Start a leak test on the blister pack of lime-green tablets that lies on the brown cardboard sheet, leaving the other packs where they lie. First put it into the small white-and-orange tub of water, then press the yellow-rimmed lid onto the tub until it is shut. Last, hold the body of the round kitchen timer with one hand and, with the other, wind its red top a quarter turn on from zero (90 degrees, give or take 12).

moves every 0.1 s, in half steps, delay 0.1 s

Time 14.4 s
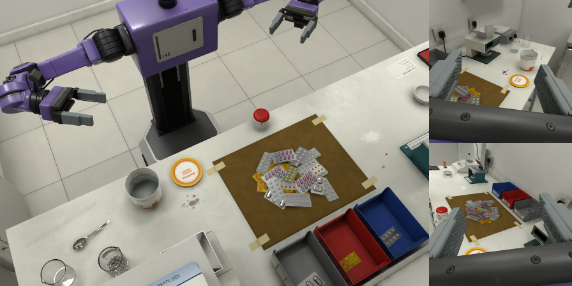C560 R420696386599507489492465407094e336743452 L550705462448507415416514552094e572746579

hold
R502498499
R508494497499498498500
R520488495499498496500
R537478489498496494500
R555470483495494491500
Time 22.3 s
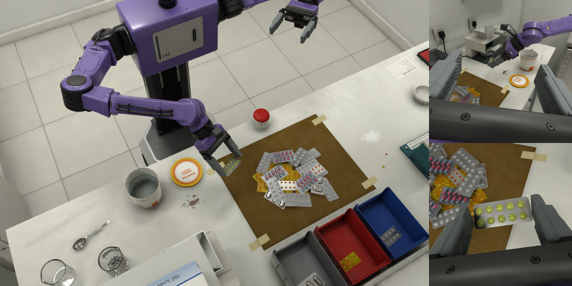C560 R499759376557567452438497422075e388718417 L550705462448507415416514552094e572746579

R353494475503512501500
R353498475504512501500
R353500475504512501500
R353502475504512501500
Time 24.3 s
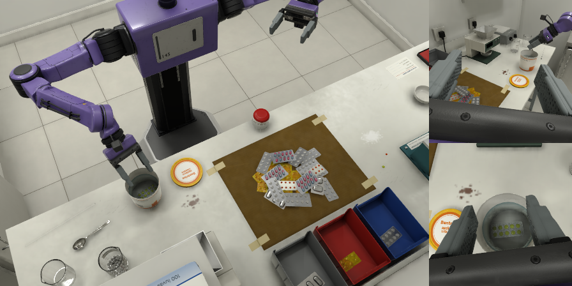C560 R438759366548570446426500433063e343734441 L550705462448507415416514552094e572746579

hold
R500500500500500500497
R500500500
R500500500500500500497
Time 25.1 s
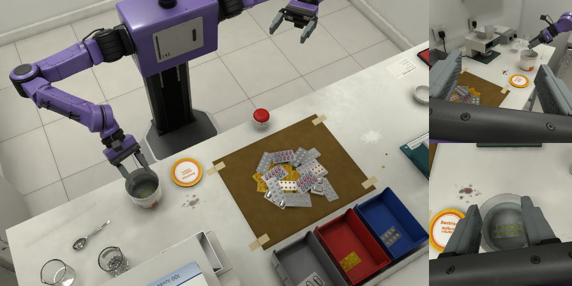C560 R438759366548570446425500433051e343734441 L550705462448507415416514552094e572746579

hold
R500500500500500500497
hold
R500498500500500500497
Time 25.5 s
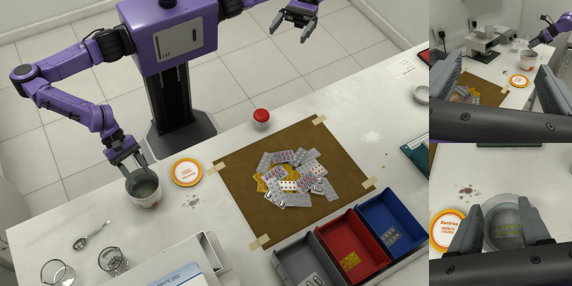C560 R438759366548570446425500433045e343734441 L550705462448507415416514552094e572746579

hold
R500498500500500500497
R500500500
R500500500500500500497
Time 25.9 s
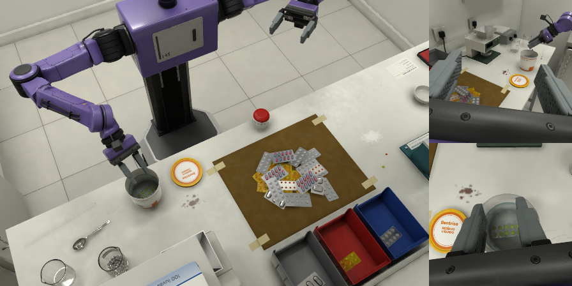C560 R438759366548570446425500433039e343734441 L550705462448507415416514552094e572746579

hold
R500500500500500500497
hold
R500500500500500500497
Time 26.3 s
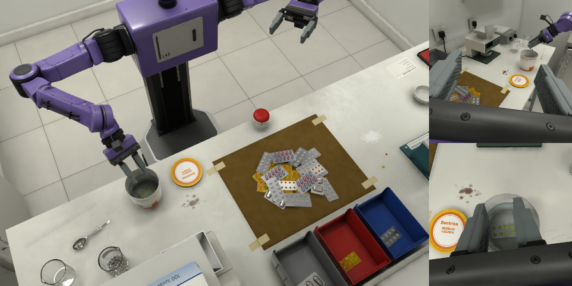C560 R438759366548570446425500433033e343734441 L550705462448507415416514552094e572746579

hold
R500500500500500500497
hold
R505500513500500500497
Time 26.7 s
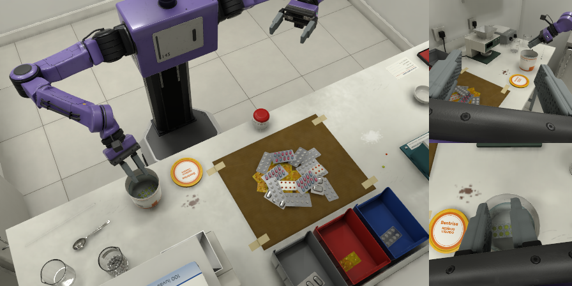C560 R438759366548570446425500433027e343734441 L550705462448507415416514552094e572746579

R515502542
R526502569500500500497
R537504593
R542504606500500500497
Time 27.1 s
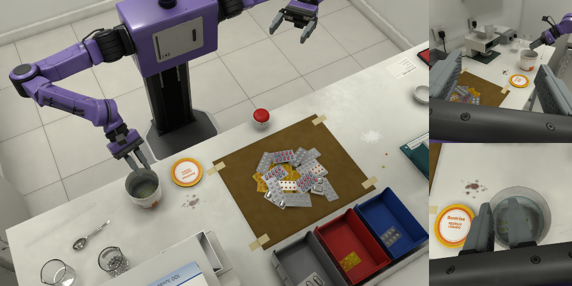C560 R442759375548569446425500433021e342735442 L549705462448507415416514552094e572746579

R545506611
R542504608500498500497
R540504601
R531504582500498500497
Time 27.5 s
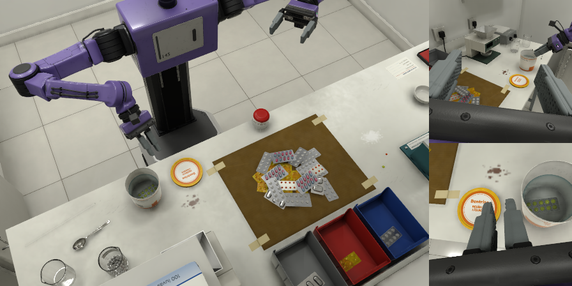C560 R449760393548569446426500433015e342735443 L550705462448507415416514552094e572746579

R520504550
R510502524500500500497
hold
R501500502502500499497
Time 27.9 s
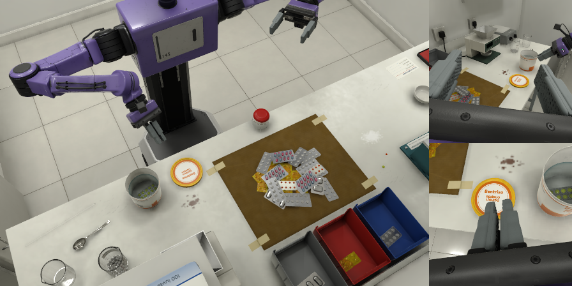C560 R451760399548569446426500433008e343733442 L550705462448507415416514552094e572746579

hold
hold
R488500470
R477500440
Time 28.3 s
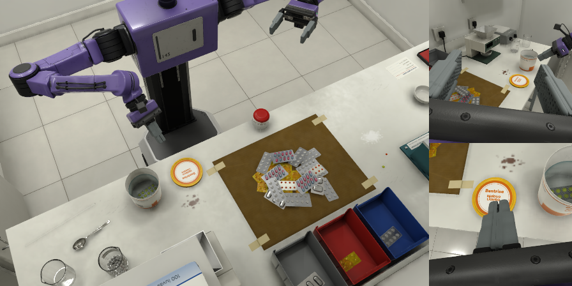C560 R451760398548569447426500433001e342734442 L550705462448507415416514552094e572746579

R465502413
R458502398
R455500391
R455498389
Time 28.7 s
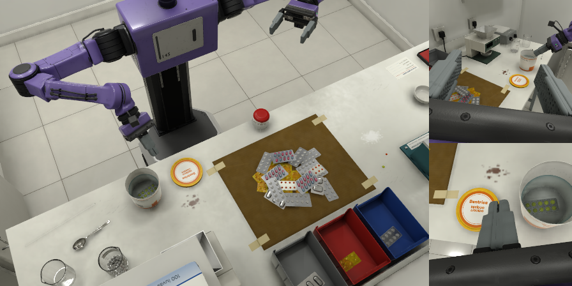C560 R445761383549570447426500433001e341735443 L549705462448507415416514552094e572746579

R457498396
R461500408
R474500437
hold
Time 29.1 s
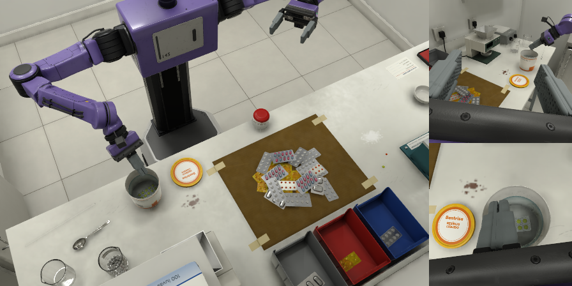C560 R439761367549570447426500433001e342734442 L550705462448507415416514552094e572746579

R494498489
hold
hold
hold
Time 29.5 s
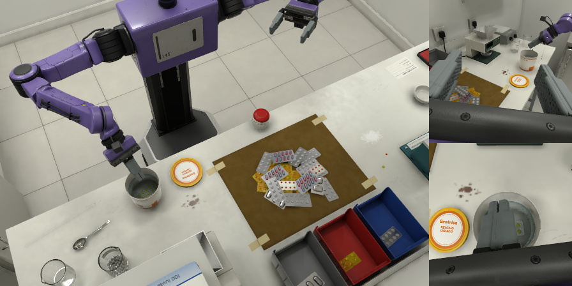C560 R438760366548570447426500433001e342734442 L550705462448507415416514552094e572746579

R512500528500494500500
R523500560500488500500
R536500589500484500500
R541500604500480500500
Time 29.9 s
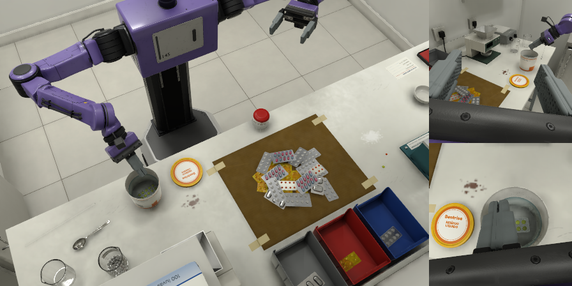C560 R441760373551569449429500429001e341736443 L549705462448507415416514552094e572746579

R545500611500478500500
R546500613500478500500
R542500608501478502500
R538500595501482502500
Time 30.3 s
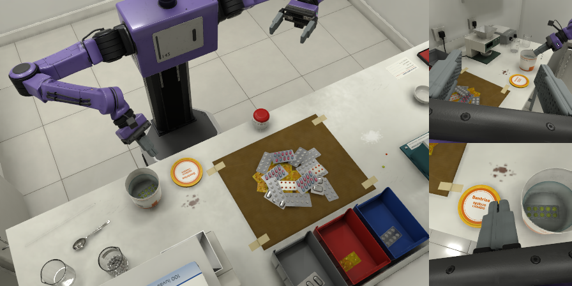C560 R448760392557569455438500421001e340737445 L550705462448507415416514552094e572746579

R524500564502488499500
R514502533502492499500
R504502511
hold
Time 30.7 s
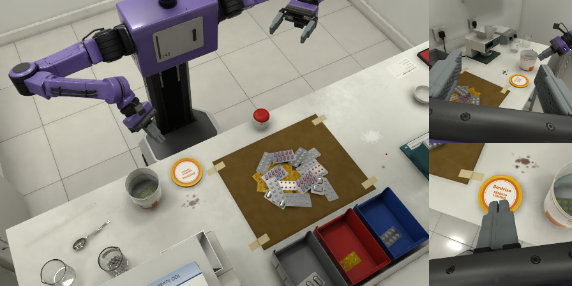C560 R451760400559570459443500418001e340737445 L550705462448507415416514552094e572746579

hold
hold
R501518502
R501536502
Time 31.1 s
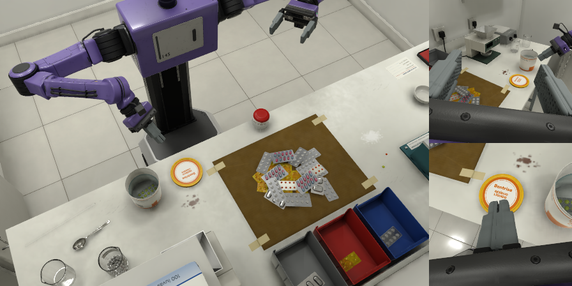C560 R451761400559570459443500418001e340737445 L550705462448507415416514552094e572746579

R500548500
R500546500
R500542500
R501534502500500500540
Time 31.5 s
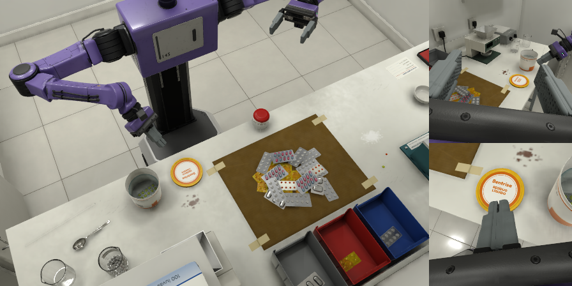C560 R452769400559570459443500418001e339739446 L550705462448507415416514552094e572746579

R499524503500500500540
R498512501500500500540
R500504500500500500540
R500500500500500500535
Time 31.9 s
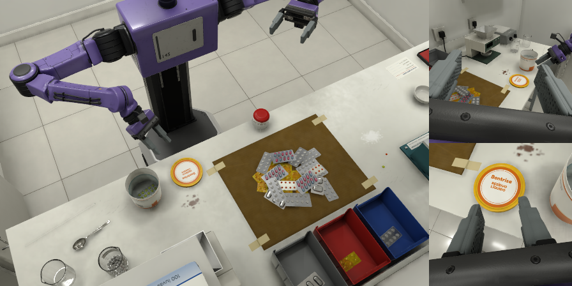C560 R451772400559570459443500418075e339739447 L550705462448507415416514552094e572746579

hold
hold
hold
R511508488491498516488
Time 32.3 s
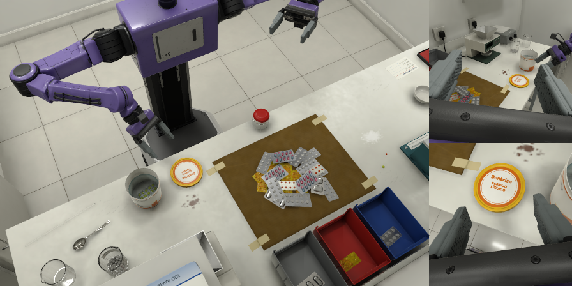C560 R451772400559570460443500418080e339739447 L550705462448507415416514552094e572746579

R522516478482496532460
R530522477475494543460
R530524483472494546460e572446426
R530524488470494549460e579448428
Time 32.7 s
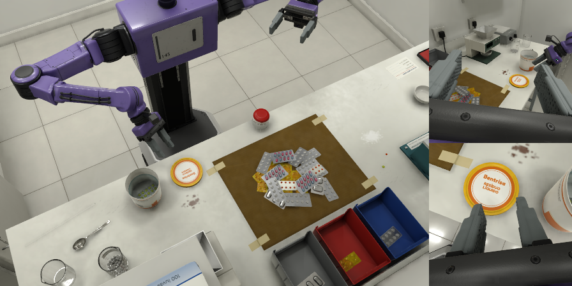C560 R455775397546575452448479417036e347731436 L550705462448507415416514552094e572746579

R527522486470494549500e589446433
R528522484470494549500e597440438
R529520481472492548500e605438448
R531520481472492548500
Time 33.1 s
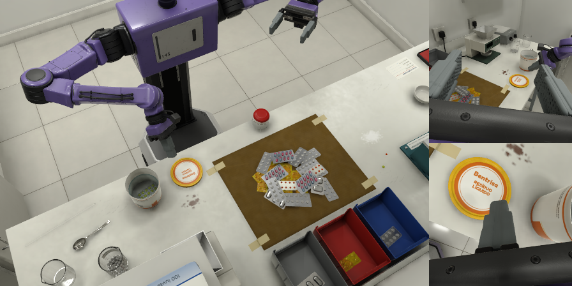C560 R460779394526576441461453421000e363722426 L549705462448507415416514552094e572746579

R531518479472492548500
R529518481470494549500
R529516481470494547500
R531516481470492549500
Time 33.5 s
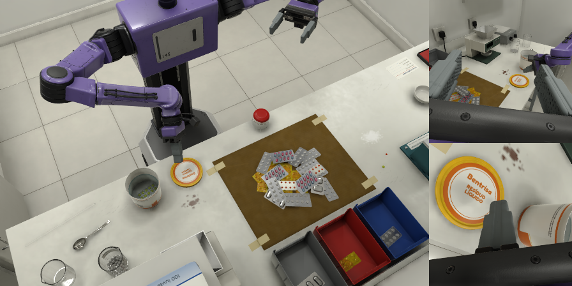C560 R465782391508571430480432429000e383712420 L549705462448507415416514552094e572746579

R529516481474492545500
R521510488482494532500
R511506494489498517500
hold
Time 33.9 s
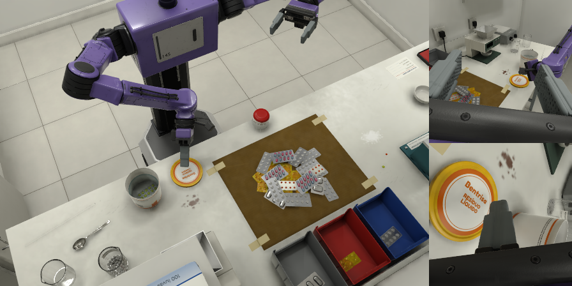C560 R469784388497562422497422438000e399708420 L550705462448507415416514552094e572746579

hold
hold
R500500500
R500508500
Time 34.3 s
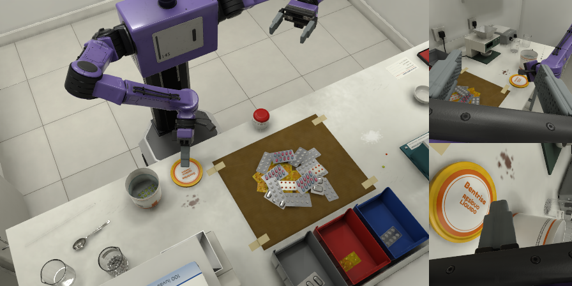C560 R469784388497561421498421439000e399708420 L550705462448507415416514552094e572746579

R500526500
R500542500
R500550500
R500548500
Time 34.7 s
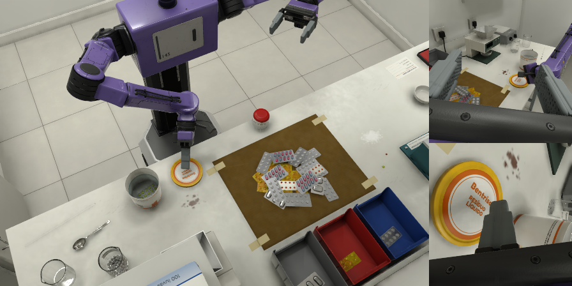C560 R469790388497561421498421439000e401710419 L550705462448507415416514552094e572746579

R500540500
R494528508
R488514521
R481506536
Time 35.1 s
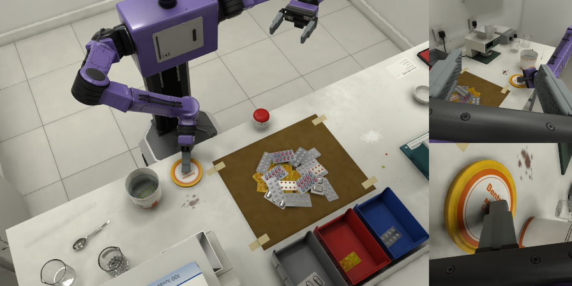C560 R469795389497561421497421439000e403713418 L550705462448507415416514552094e572746579

R477506544
R475506545503500501500
R474506545
R472506546
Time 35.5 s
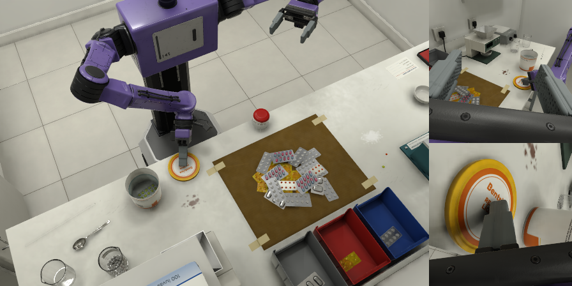C560 R465795396497561421498420439000e403711419 L550705462448507415416514552094e572746579

R472506548
R477496542
R485476531501500502500
R494466532488500502500
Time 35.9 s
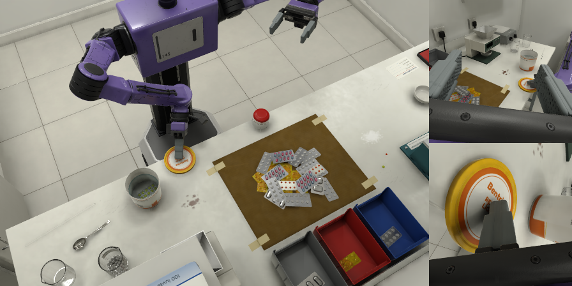C560 R462794403497561421498421439000e402709420 L550705462448507415416514552094e572746579

R501468551471500502500
R505482575454500501500
R508490588444500503500
R508502584441500502515
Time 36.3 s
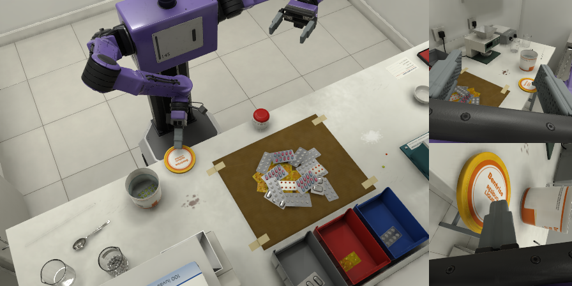C560 R462790415496539408499408461000e422703426 L550705462448507415416514552094e572746579

R504518566439502502500
R503524544449500501500e652556582
R502518523e579554538
Re521538499
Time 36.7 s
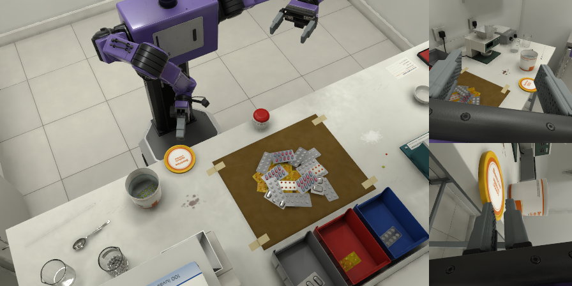C560 R463792422496515401500401485015e448710440 L550705462448507415416514552094e572746579

R499506503496500499519e495528479
R497516499487500500500
R499532498475500502500
R502530499473500503500
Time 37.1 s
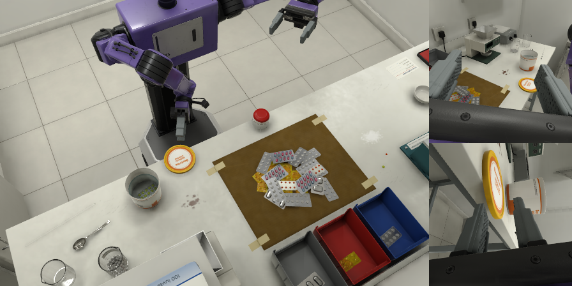C560 R463796422496505400500400495034e451716440 L549705462448507415416514552094e572746579

hold
hold
R498502501497500499500
hold
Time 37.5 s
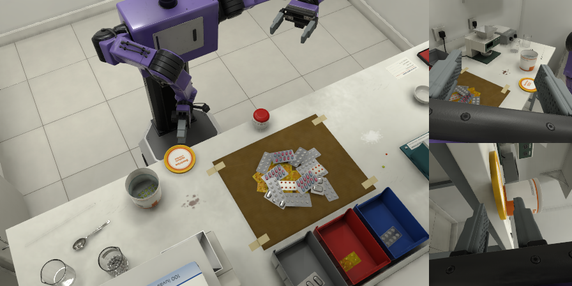C560 R463797422496500400500400500034e456720444 L550705462448507415416514552094e572746579

hold
R500500500
R501500496500500500497
R498500484
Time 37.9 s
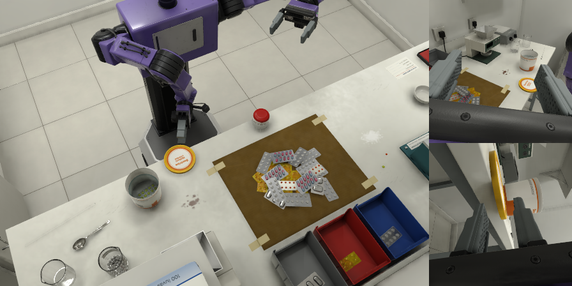C560 R463797422496500400500400500031e457721444 L550705462448507415416514552094e572746579

R500500470500500500497
R499500462
R500500464500500500497
R500500477
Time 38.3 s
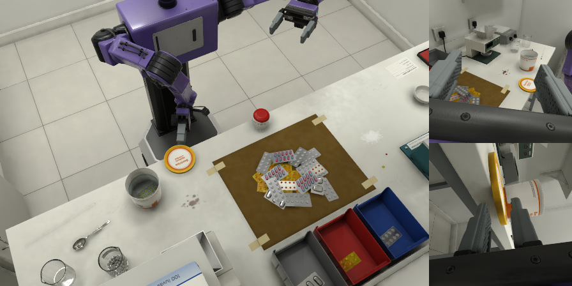C560 R463797417496500400500400500025e454720441 L550705462448507415416514552094e572746579

hold
hold
R500500500500500500497
hold
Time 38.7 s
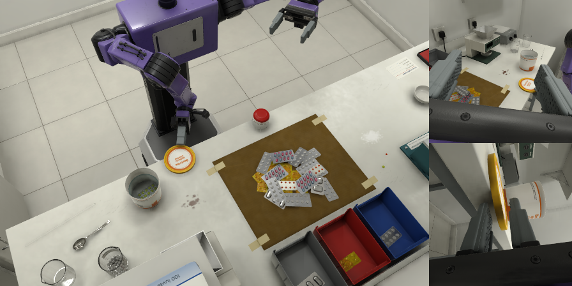C560 R463797415496500400500400500022e453720440 L550705462448507415416514552094e572746579

R500500500500500500497
hold
R500500500500500500497
hold
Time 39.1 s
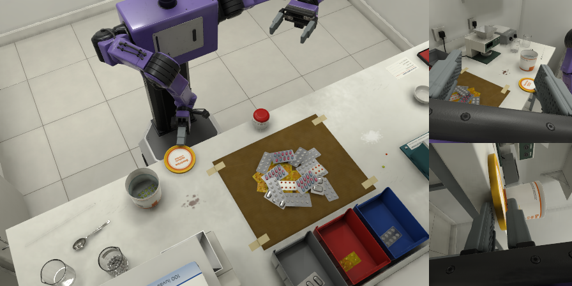C560 R463797415496500400500400500016e453720440 L550705462448507415416514552094e572746579

R500500500500500500497
hold
R500500500500500500497
hold
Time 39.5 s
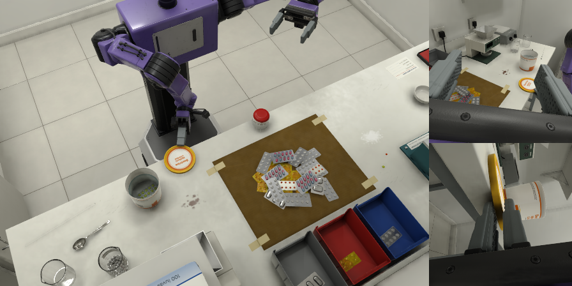C560 R463797415496500400500400500010e453720440 L550705462448507415416514552094e572746579

R500500500500500500497
hold
hold
hold
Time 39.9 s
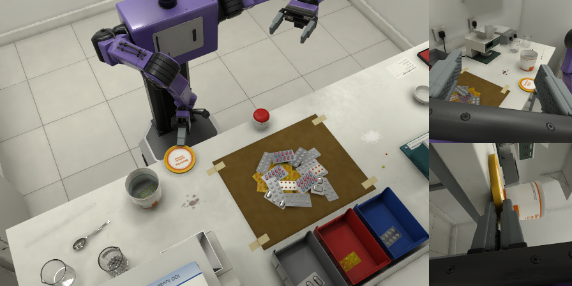C560 R463797415496500400500400500009e453720440 L550705462448507415416514552094e572746579

hold
hold
R498478501
R497454499
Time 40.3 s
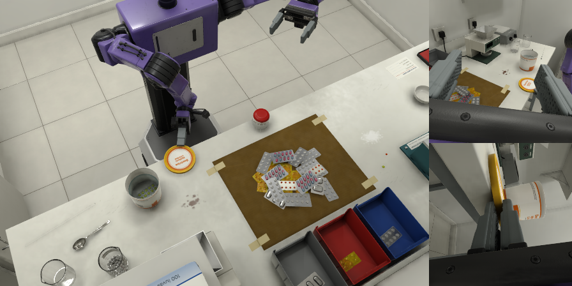C560 R463797415496500400500400500009e453720440 L550705462448507415416514552094e572746579

R497420497502502499500
R494394496
R494376494502502499500
R490368489502504499500
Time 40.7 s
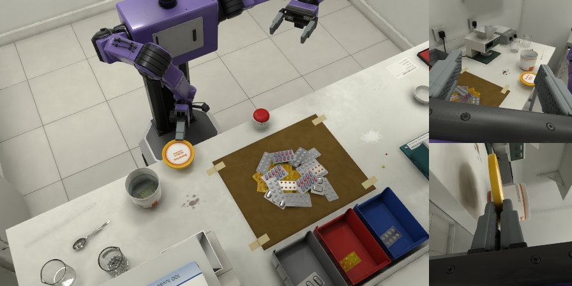C560 R462779415495501400500400499009e445705440 L550705462448507415416514552094e572746579

R479374471504508499500e389390505
R465388449508514497500
R449420422512520498500
R436454402516526497500
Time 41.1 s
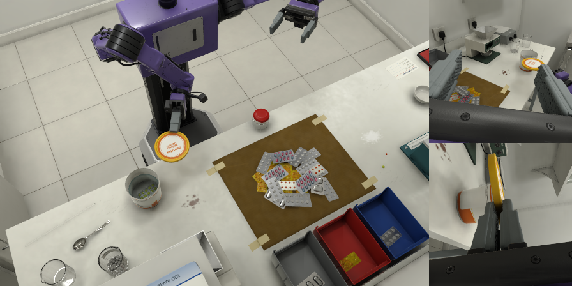C560 R458763408489505401499400495009e424689439 L550705462448507415416514552094e572746579

R429480387518528496500
R425492384520530495500
R430496391518528496500
R439496405516524497500
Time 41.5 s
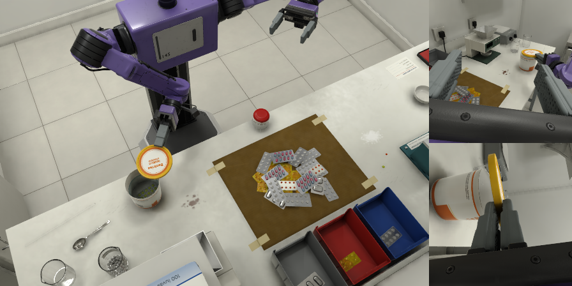C560 R446760389473516405495401484009e404691432 L550705462448507415416514552094e572746579

R459498436510516499500
hold
hold
R499498498
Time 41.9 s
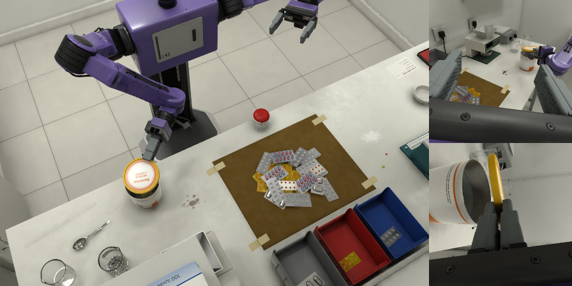C560 R441760381466521408493402480009e397692430 L549705462448507415416514552094e572746579

hold
hold
hold
R496516489
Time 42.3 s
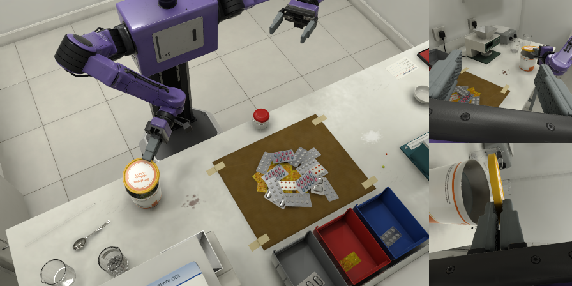C560 R441760381466521408493402480009e397692430 L550705462448507415416514552094e572746579

R493532481
R493542481
R496538489
R499524498
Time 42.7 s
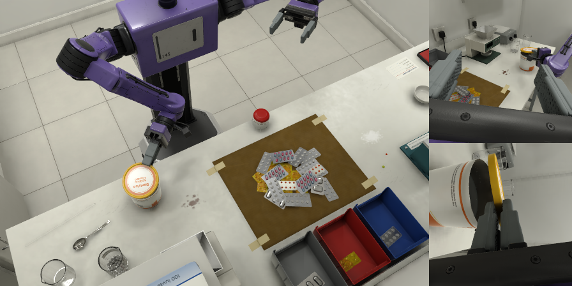C560 R440765378466521408493402480009e398695428 L550705462448507415416514552094e572746579

R502512506
R504502511
R504500511500500500505
R503498509
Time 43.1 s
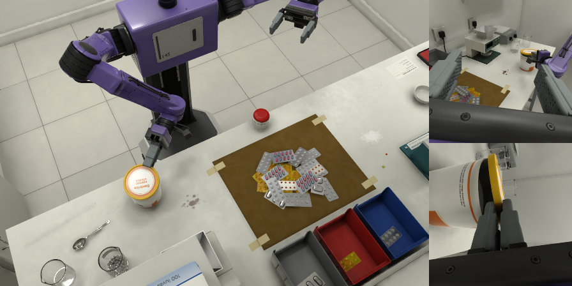C560 R441767379466521408493402481014e400696427 L550705462448507415416514552094e572746579

hold
R501496502
R501496502
R501500504
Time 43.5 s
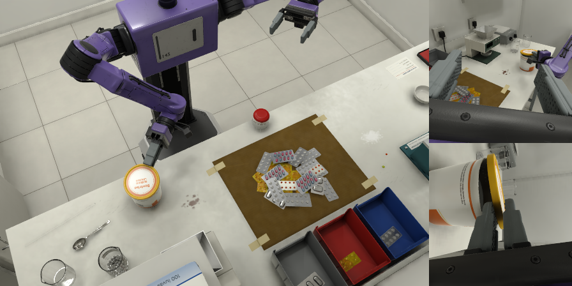C560 R441766380466521408493402481014e400696428 L550705462448507415416514552094e572746579

R503504508
R503510509
R503514509
R503516508
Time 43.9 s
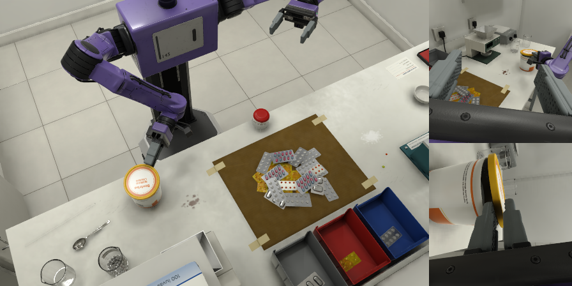C560 R441767381466521408493402481014e401696427 L550705462448507415416514552094e572746579

R503516508
R503512509
R505504513502500499497
R507490519506500498500
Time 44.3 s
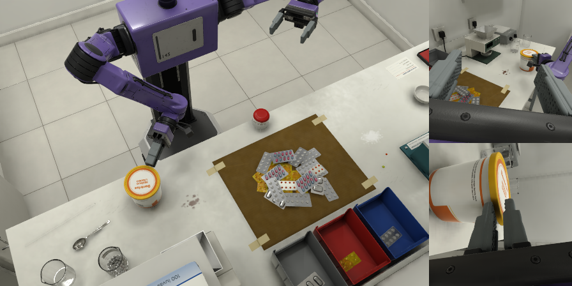C560 R442769383466521408493402480014e403697427 L550705462448507415416514552094e572746579

R507476519513500495500
R498464501524500490497
R489460474535500486500
R478474442543500483497
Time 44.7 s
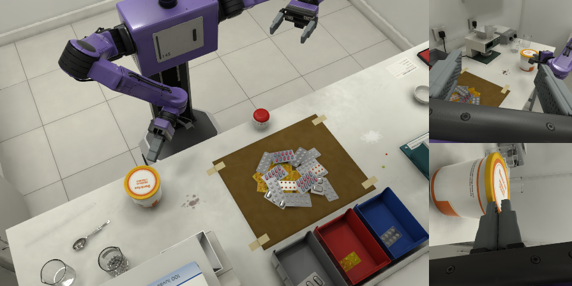C560 R442765384467533411489405469005e393696428 L550705462448507415416514552094e572746579

R470490420545500484500
R466504410543500485500
R469508418537500485500
R478506442526500489500
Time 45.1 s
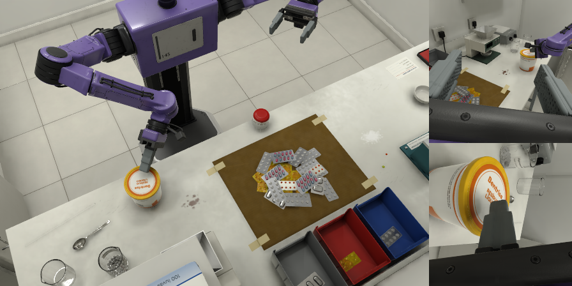C560 R437764370471556423481417447000e376703427 L549705462448507415416514552094e572746579

hold
hold
hold
hold
